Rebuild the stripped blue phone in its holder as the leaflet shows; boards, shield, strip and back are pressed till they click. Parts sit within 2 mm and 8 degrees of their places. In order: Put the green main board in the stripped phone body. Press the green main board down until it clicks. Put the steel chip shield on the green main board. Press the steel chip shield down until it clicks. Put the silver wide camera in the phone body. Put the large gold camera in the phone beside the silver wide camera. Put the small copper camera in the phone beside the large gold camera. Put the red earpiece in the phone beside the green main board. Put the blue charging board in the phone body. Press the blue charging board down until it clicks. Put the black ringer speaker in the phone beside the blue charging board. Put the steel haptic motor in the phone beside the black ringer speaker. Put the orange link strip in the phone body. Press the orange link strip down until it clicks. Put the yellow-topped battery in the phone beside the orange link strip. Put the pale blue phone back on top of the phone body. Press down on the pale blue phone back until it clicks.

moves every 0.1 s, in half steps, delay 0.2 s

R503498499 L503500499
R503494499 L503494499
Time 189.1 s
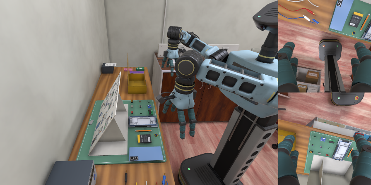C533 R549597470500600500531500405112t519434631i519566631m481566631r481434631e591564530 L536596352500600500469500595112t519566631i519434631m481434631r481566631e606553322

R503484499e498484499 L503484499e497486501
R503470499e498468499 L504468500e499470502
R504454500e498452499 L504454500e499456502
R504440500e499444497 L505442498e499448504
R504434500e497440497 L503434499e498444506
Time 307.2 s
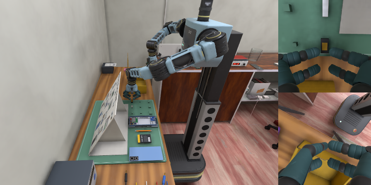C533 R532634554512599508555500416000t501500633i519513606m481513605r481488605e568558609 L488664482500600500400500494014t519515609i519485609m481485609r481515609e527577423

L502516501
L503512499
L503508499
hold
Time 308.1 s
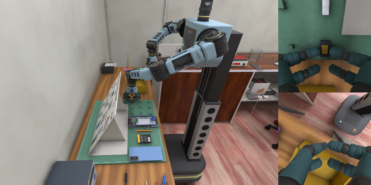C533 R532634554512599508555500416000t501500633i519513606m481513605r481488605e568558609 L488667483500600500400500494014t519515609i519485609m481485609r481516609e528579426

Lt500501500i500499500m500505500r500495500
Lt500501500i500499500m500505500r500495500
Lm500505500r500495500
Li500501500m500501500r500499500
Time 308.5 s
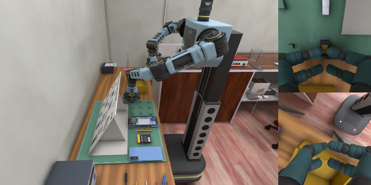C533 R532634554512599508555500416000t501500633i519513606m481513605r481488605e568558609 L488667483500600500400500494007t519512609i519488609m481491609r481509609e528579426

Lt500498498i500503498m500501498r500499498
Lt500497498i500504498m500502497r500498497
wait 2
L503484497i500503499m500502499r500498499
L504468495
L513442481
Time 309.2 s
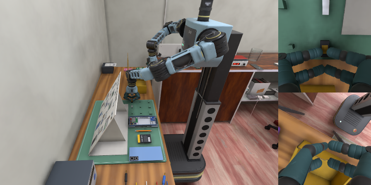C533 R532634554512599508555500416000t501500633i519513606m481513605r481488605e568558609 L488667483500600500400500494005t519511608i519489608m481494608r481507608e528579426

L526428465
L542440437
L559464415
L569486400
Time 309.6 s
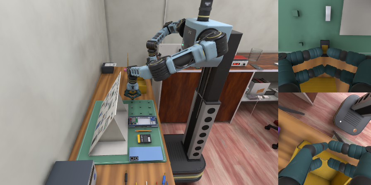C533 R532634554512599508555500416000t501500633i519513606m481513605r481488605e568558609 L491658479499600500400499494005t519511608i519489608m481494608r481507608e527575419

L573494395e533478393
L575498395
L575498395
L577500396
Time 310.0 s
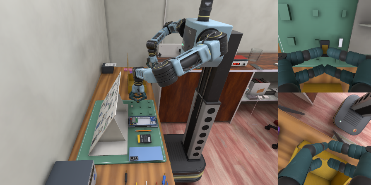C533 R532634554512599508555500416000t501500633i519513606m481513605r481488605e568558609 L501655463499600500400499494005t519511608i519489608m481494608r481507608e530571400

L575498395
L575498394
L575500395
L572512398
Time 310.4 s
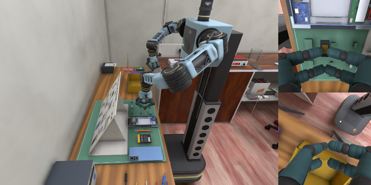C533 R532634554512599508555500416000t501500633i519513606m481513605r481488605e568558609 L513655445499600501400499494005t519511608i519489608m481494608r481507608e539567383

L566526407
L548542433
L529552462e518506492
L512542485
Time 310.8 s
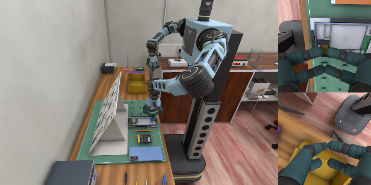C533 R532634554512599508555500416000t501500633i519513606m481513605r481488605e568558609 L524657428499600501400499494005t519511608i519489608m481494608r481507608e552564369

hold
Li500504498
hold
hold
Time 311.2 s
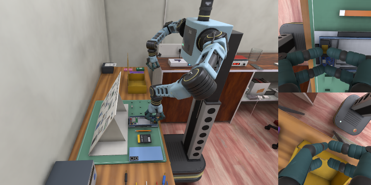C533 R531634554512599508555500416000t501500633i519513606m481513605r481488605e568558609 L526663425500600500400500494005t519511608i519489609m481494608r481507608e555565368

L502502501
L499506502
L499508502
L500508500
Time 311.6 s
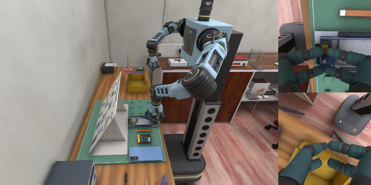C533 R532634554512599508555500416000t501500633i519513606m481513605r481488605e568558609 L526664425500600500400500494005t519511608i519490609m481494608r481507608e555565368

hold
hold
hold
Lt500498500i500503498
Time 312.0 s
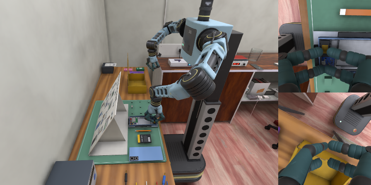C533 R532634554512599508555500416000t501500633i519513606m481513605r481488605e568558609 L526665425500600500400500494005t519511608i519490609m481494608r481507608e554566369

Lt500499500i500501499m500501500r500499500
Lt500501500i500499500m500499500r500501500
Lt500503499i500497500m500497500r500503500
hold
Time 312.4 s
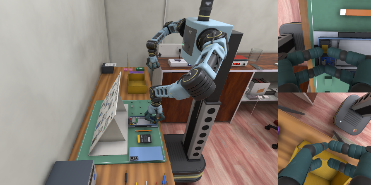C533 R532634554512599508555500416000t501500633i519513606m481513605r481488605e568558609 L526665425500600500400500494005t519511609i519490609m481493608r481507608e554566369

Lt500501500m500495500r500505500
L502498501
L502496501
L502494501i500499501r500501500
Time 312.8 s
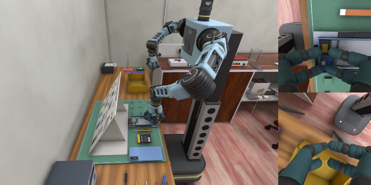C533 R532634554512599508555500416000t501500633i519513606m481513605r481488605e568558609 L526665425500600500400500494010t519513608i519488608m481490608r481511608e554566369

L502488501
L502486501
L503488499m500499501r500501501
hold
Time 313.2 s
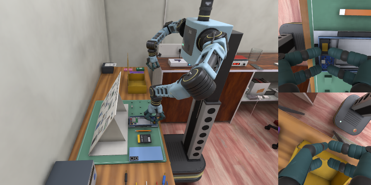C533 R532634554512599508555500416000t501500633i519513606m481513605r481488605e568558609 L526664425500600500400500494010t519513608i519487609m481488608r481513608e554566369

Lt500501501
hold
hold
L502500501500540500500t500506500i500494500m500494500r500506500
L502500501500582500500
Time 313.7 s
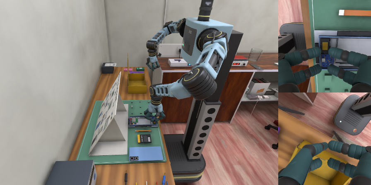C533 R532634554512599508555500416000t501500633i519513606m481513605r481488605e568558609 L526663425500600500400500494011t519514609i519487609m481487609r481513609e555565368

L502500501500614500500e483486505
L499498504500618500500
L482494519500596500500
L465490538500568500500
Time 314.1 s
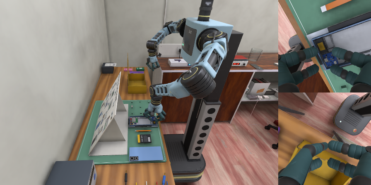C533 R532634554512599508555500416000t501500633i519513606m481513605r481488605e568558609 L526663425500600500408500539022t519519609i519481609m481482609r481519609e554564368

L451486557500550500500
L444484567499542502500
L440482570499542502500e437498556
L440482570499542502500e437494560
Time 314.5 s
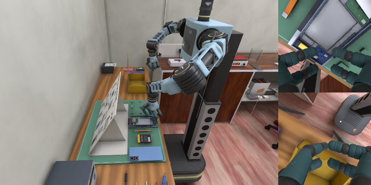C533 R532634554512599508555500416000t501500633i519513606m481513605r481488605e568558609 L521661430500600500430500571023t519520609i519481609m481481609r481519609e547563373

L441484568500542500500
L441484568502542501500
L440484570502542501500
L440484570502542501500
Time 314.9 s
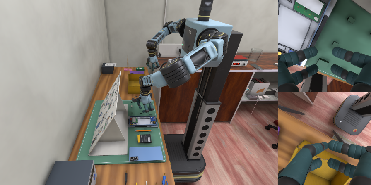C533 R532634554512599508555500416000t501500633i519513606m481513605r481488605e568558609 L510659444500600499452501588023t519520609i519481609m481481609r481519609e536563383

L441490568501542503500
L445502563501542503500
L459528549501540503500
L474548531500532500500
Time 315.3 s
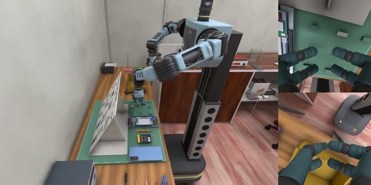C533 R532634554512599508555500416000t501500633i519513606m481513605r481488605e568558609 L499657456500600500476500597023t519520609i519481609m481481609r481519609e529563395

L491544514500522500500
hold
hold
hold
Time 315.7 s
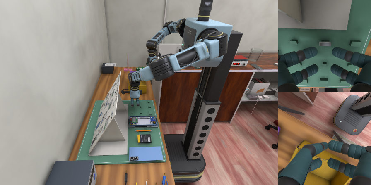C533 R532634554512599508555500416000t501500633i519513606m481513605r481488605e568558609 L495663462501600500494500600023t519520609i519481609m481481609r481519609e527568405

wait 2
L501500498
hold
L501506498500498500500
L501512498499496502500
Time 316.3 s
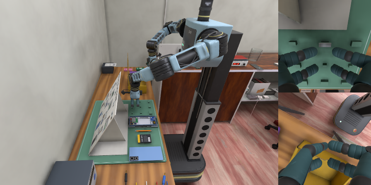C533 R532634554512599508555500416000t501500633i519513606m481513605r481488605e568558609 L495664462500600500495500600023t519520609i519481609m481481609r481519609e527568405

L500518500
L502518501
L503514499
L503510499502500501500
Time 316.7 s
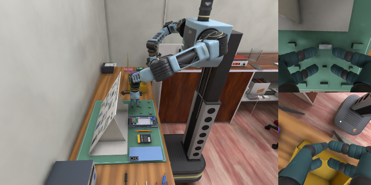C533 R532634554512599508555500416000t501500633i519513606m481513605r481488605e568558609 L494665462500600500493500600023t519520609i519481609m481481609r481519609e527569406

hold
hold
hold
Lt500495500i500505500m500505500r500495500
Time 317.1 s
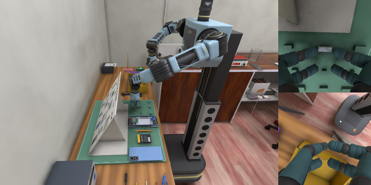C533 R532634554512599508555500416000t501500633i519513606m481513605r481488605e568558609 L494668462500600500493500600023t519520609i519481609m481481609r481519609e527570407

hold
Lt500495500i500505500m500505500r500495500
Lt500501500i500500499m500505500r500495500
Lt500499499i500503498m500501499r500499499
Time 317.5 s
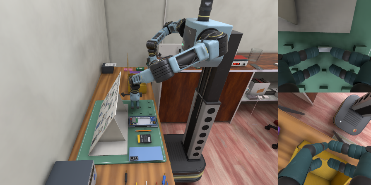C533 R532634554512599508555500416000t501500633i519513606m481513605r481488605e568558609 L494668462500600500493500600016t519516609i519484610m481485609r481515609e527570407

Lt500498498i500504497m500502497r500498497
hold
Lt500497499i500504499m500502499r500498499
hold
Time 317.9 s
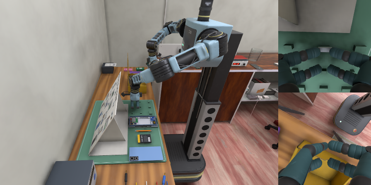C533 R532634554512599508555500416000t501500633i519513606m481513605r481488605e568558609 L494667462499600500493500600013t519515608i519485608m481488607r481512607e527570406

hold
L503484499i500504498
L504464495
L516438478
L535426457
L558442430
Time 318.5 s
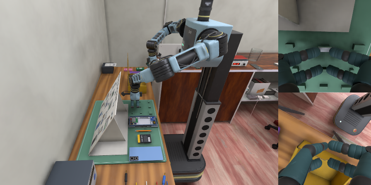C533 R532634554512599508555500416000t501500633i519513606m481513605r481488605e568558609 L495665462499600500493500600013t519515609i519485609m481489607r481511607e527569405

L574466410
L585488397e552468406
L588496394e561472410
L588498394
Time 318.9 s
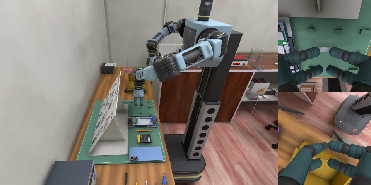C533 R532634554512599508555500416000t501500633i519513606m481513605r481488605e568558609 L502655452499600500493499600013t519515609i519485609m481489607r481511607e530562392

L590500395
L589506396
L582518404e598502430
L560540428e568516459
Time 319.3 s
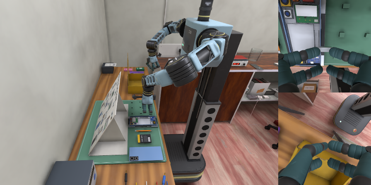C533 R532634554512599508555500416000t501500633i519513606m481513605r481488605e568558609 L516655434499600501493499600013t519515609i519485609m481489607r481511607e542557375

L537554456
L516546480
hold
hold
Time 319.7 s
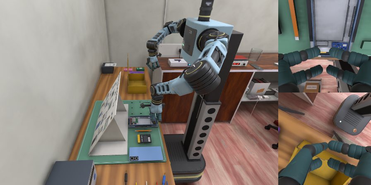C533 R532634553512599508555500416000t501500633i519513606m481513605r481488605e568558609 L526660420499600501493499600013t519515609i519485609m481489607r481511607e555559366

L504500501
hold
hold
L500502500
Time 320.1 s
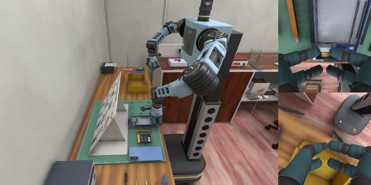C533 R531634554512599508555500416000t501500633i519513606m481513605r481488605e568558609 L527663420500600500493500600013t519515609i519485609m481489607r481511607e554560367

L497506501
L499508502
L500508500
hold
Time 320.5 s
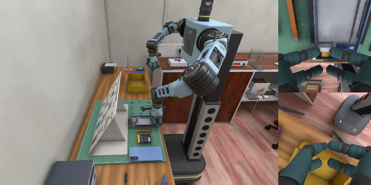C533 R532634554512599508555500416000t501500633i519513606m481513605r481488605e568558609 L527664420500600500493500600013t519515609i519485609m481489607r481511607e554560367

hold
hold
Lt500498499r500499500
Lt500499500i500501499r500499500
Lt500501500i500499500m500499500r500501500
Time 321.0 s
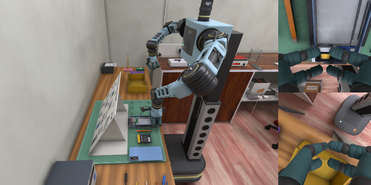C533 R532634554512599508555500416000t501500633i519513606m481513605r481488605e568558609 L527665420500600500493500600013t519515609i519485609m481489607r481511607e554561367

Lt500503500i500496500m500497500r500504500
hold
Li500498500m500495501r500505501
L502498501r500504501
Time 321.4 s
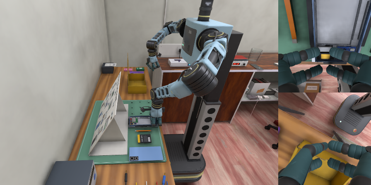C533 R532634554512599508555500416000t501500633i519513606m481513605r481488605e568558609 L527665420500600500493500600015t519516609i519484609m481488607r481512607e554561367

L502496501
L502494501
L503488499m500498501r500501501
L503486499r500501501
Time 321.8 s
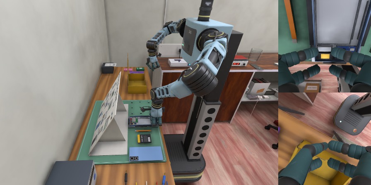C533 R532634554512599508555500416000t501500633i519513606m481513605r481488605e568558609 L527665420500600500493500600019t519518609i519483609m481484608r481516608e554561367

hold
L502494501
hold
hold
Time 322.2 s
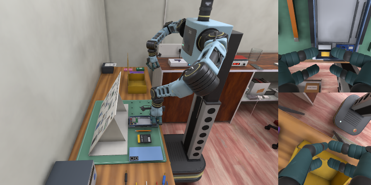C533 R532634554512599508555500416000t501500633i519513606m481513605r481488605e568558609 L527663420499600500493500600019t519518609i519482609m481483608r481517609e555560367

hold
L502488501
L502478501
L503470499
L503470499
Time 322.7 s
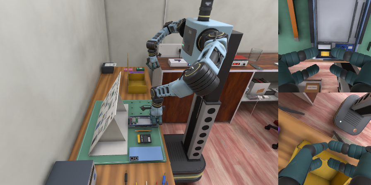C533 R532634554512599508555500416000t501500633i519513606m481513605r481488605e568558609 L527662420500600500493500600019t519518609i519482609m481482609r481517609e555560367

L502478501
hold
hold
hold
